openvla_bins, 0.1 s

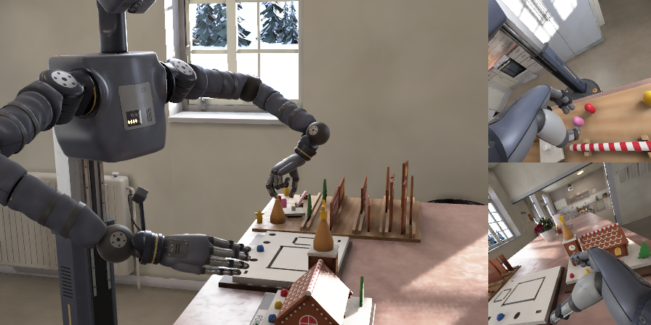R -45 185 1280, 58 27 77, 81 -9 -58, 96, tips 15 -12 123, 21 106 124, 4 106 125, -13 107 122, -28 104 102. L 125 100 1969, 1 98 22, 100 -3 8, 33, tips 15 -23 124, 23 -71 125, 7 -71 125, -10 -40 66, -21 -40 60. Base. Camera 1480, -2 -98 -22

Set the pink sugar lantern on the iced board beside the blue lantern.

128 128 128 128 128 128 255 128 128 128 128 128 128 128 128 128 128 128 128 128 128 128 129 132 129 128 128 128 69 128 127 128 128 128 128 128 129 128 128 128 128 128 128 128 128 128 128
